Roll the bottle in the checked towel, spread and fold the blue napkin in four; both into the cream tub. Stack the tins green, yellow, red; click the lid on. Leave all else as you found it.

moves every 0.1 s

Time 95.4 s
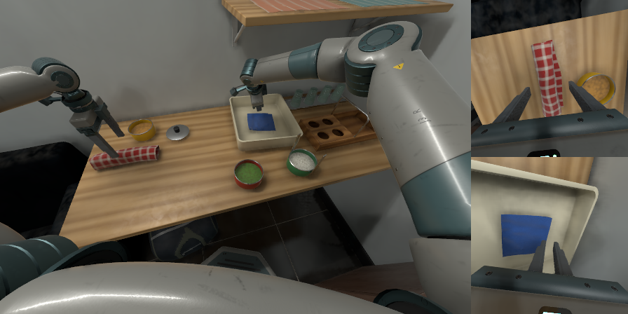C552 R532619423523584549489453587020e572529331 L387615354500600500477500597101e342543281 E508552

R515467432498500501500
R523464435495499501500
R531463439493499502500
R539468441492499503500
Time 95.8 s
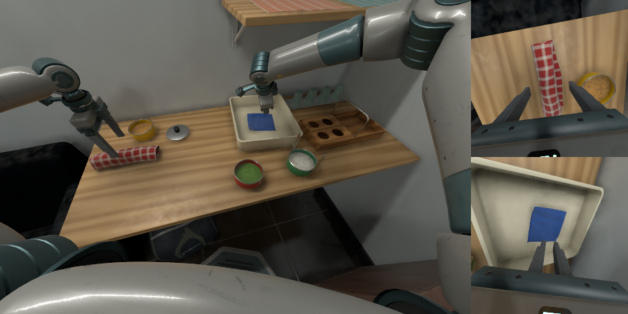C552 R536608403522585548488454588020e586513324 L387615354500600500477500597101e342543281 E508552

R545476440491499503500
R548483438491499503500e559479466
R549486437491499503500e558481463
R549487437491499503500
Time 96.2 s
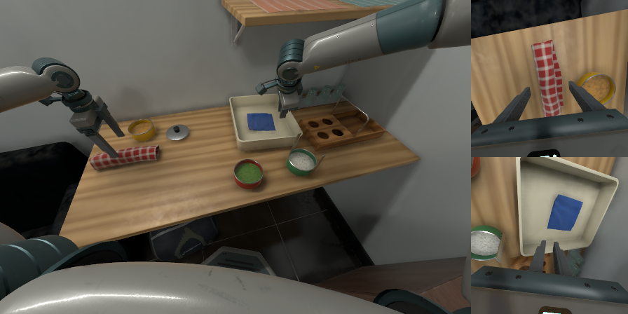C552 R551600383518590540488461592020e605505314 L387615354500600500477500597101e342543281 E508552

R549487436491499503500
R549487436491499503500
R549487436491499503500
R549487437491499503500e555498448
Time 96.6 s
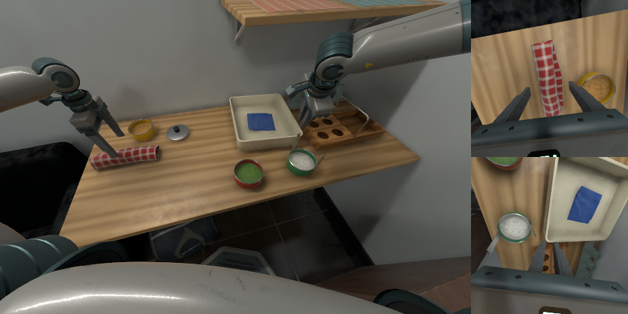C552 R566596364514593533488469594020e624502299 L386615354500600500477500597101e342543281 E508552

R549487437491499503500e553500445
R549487436491499503500e552504441
R549487436491499503500e551508438
R549487437491499503500e549516437
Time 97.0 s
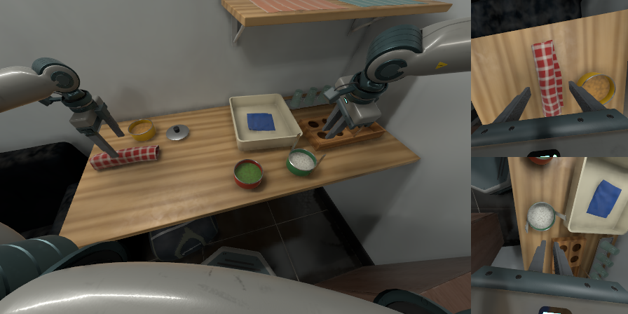C552 R581592345511596525488476596020e641502281 L386615354500600500477500597101e342543281 E508552

R547488439491499503500e549528438
R541489447492499503500e541531446
R533492457494499502500
R522495472
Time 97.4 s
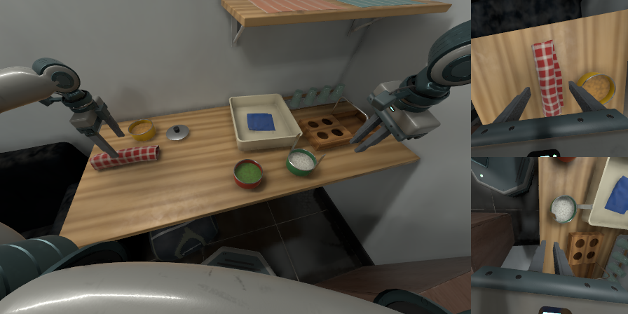C552 R594588328507598518487483598020e654511262 L386615354500600500477500597101e342543282 E508552

hold
R504499493498500500500
R501499497
hold
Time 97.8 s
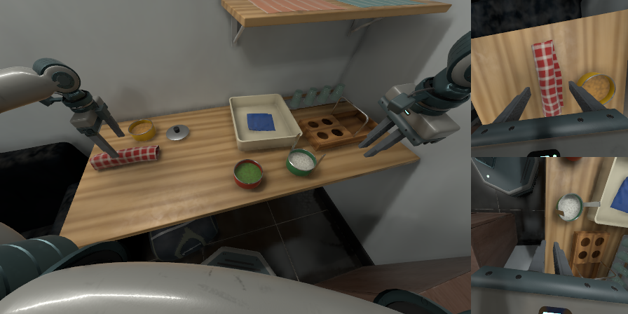C552 R597588324506599516487485598020e657513258 L386615354500600500477500597101e342543282 E508552

hold
L500509495
L499520491
L499533491
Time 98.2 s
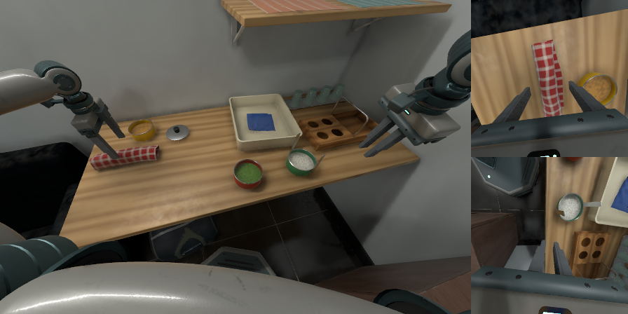C552 R597588324506599515487486598020e656513259 L386617354500600500477500597101e341544281 E508552

L499541493
L500541497
L500537498
L500524499
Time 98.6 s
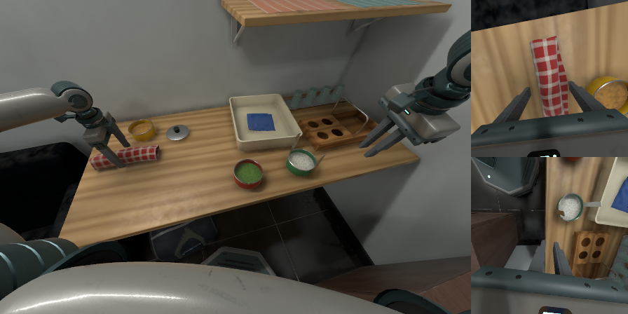C552 R597588324507599515487486598020e656513259 L386630352500600500477500597101e342547281 E508552

L501513498
hold
hold
L500499499
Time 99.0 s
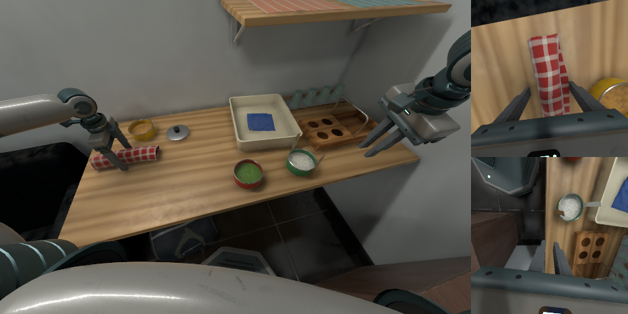C552 R597588324507599515487486598020e656513259 L386633352500600500477500597101e342547282 E508552

L500499500500500500460
L500499500500500500460
L500499499500500500460
L500498499500500500469
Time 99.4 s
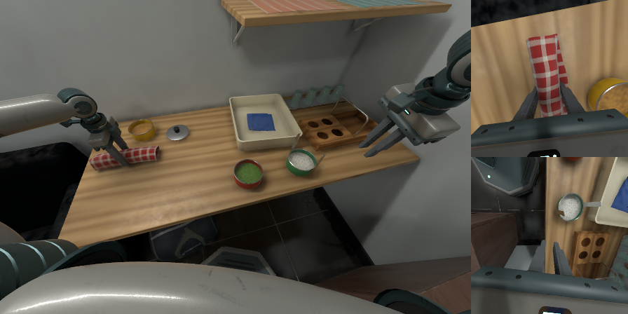C552 R597588324507599515487486598020e656513259 L386633352500600500477500597052e342547282 E508552

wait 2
L501497499
L501487499
L501474499
L502455500
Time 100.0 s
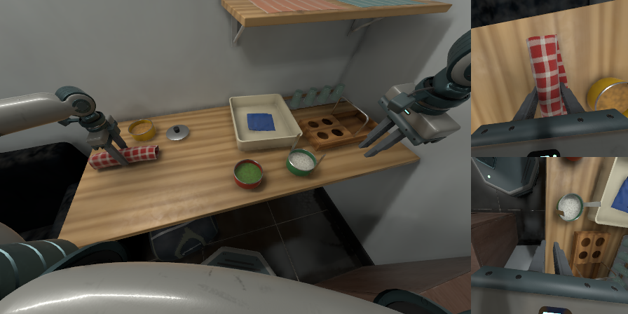C552 R597588324507599515487486598020e657513258 L386631352500600500477500597052e342547281 E508552

L506441500501500501500
L519437504503500501500
L534443508504501501500e508481518
L550460512505501501500e515477532
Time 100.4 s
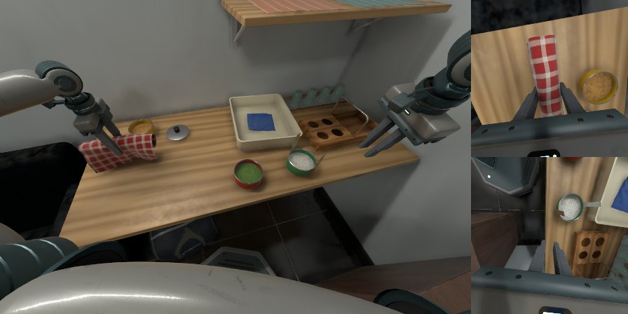C552 R597588324507599515487486598020e657513259 L390614353500600502477498597052e342544282 E508552

L562477516506502501500e520476541
L569490517506502501500e525476547
L571496518507502501500
L572498518506501501500
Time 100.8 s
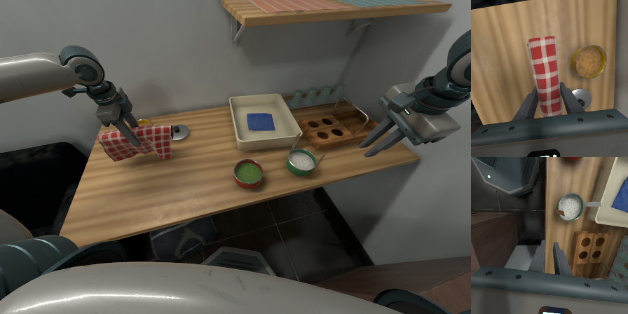C552 R597588324507599515487486598020e656513259 L407608358498600508479492597052e349536295 E508552

L573498517506501501500
L573498518506501501500e543482555
L573498518507502500500e547483553
L573498518507502500500e551484552
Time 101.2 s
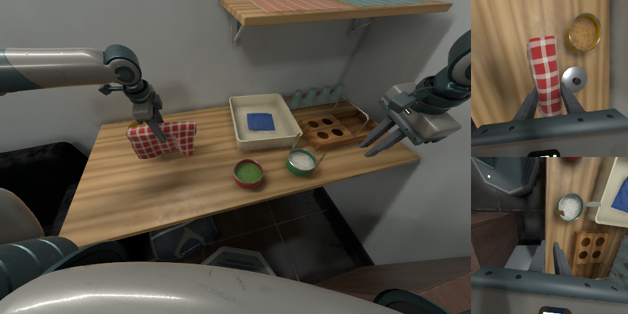C552 R597587324507599515487486598020e656513258 L433608365496599515480485597052e362530312 E508552

L572498517507502500500e555486550
L572499517506502501500e559488549
L572498518506502501500e562489546
L572498518506502501500e565491543
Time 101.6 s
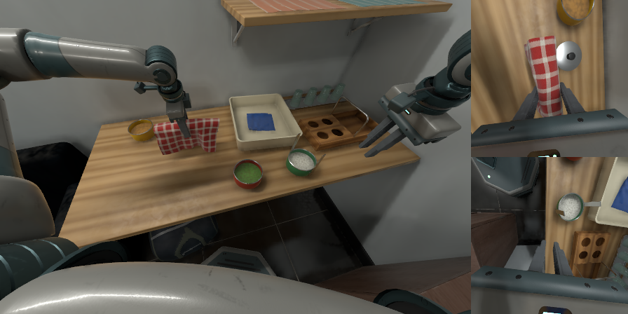C552 R596588324507599515487486598020e656513258 L452608370496598521482479596052e379526328 E508552

L572498518507501500500e566493539
L572498518507501500500e568495535
L572498518507501500500e568496531
L572498518507502501500e571498528
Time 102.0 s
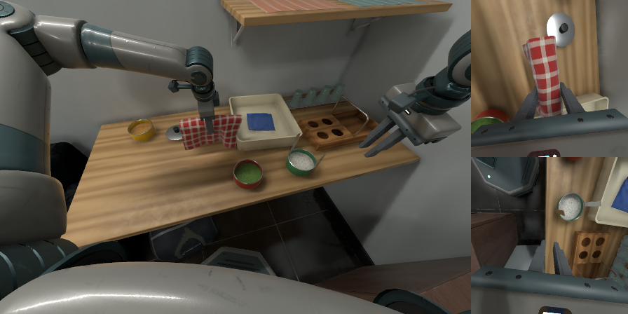C552 R596588324507599515487486598020e656513258 L478608376495596528483471594052e400524339 E508552

L572498518507502501500e572499524
L572497518507502501500e572500520
L572497518507502500500e572502516
L572497517507502500500e571503512
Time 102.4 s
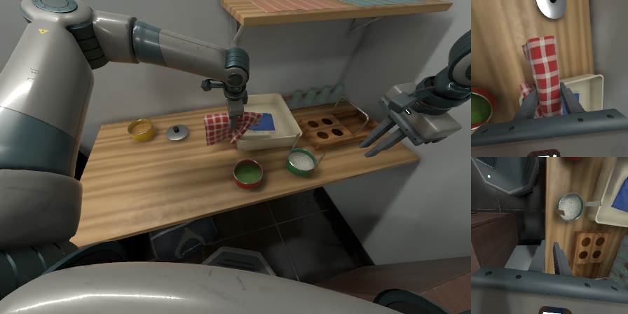C552 R596588324507599515487486598020e656513258 L497608382494594534485465593052e423523346 E508552

L571498517507502500500e573506509
L570498517507501501500e573507505
L568498517506501501500e570507501
L558497515505501500500
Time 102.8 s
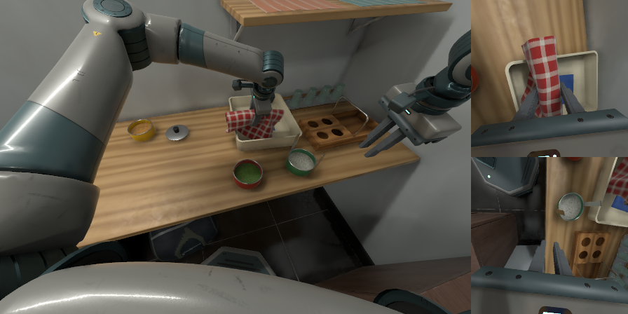C552 R596588324507599515487486598020e656513258 L523608388493591541487458590052e445525348 E508552

L546497511505501500500
L528497507
hold
hold
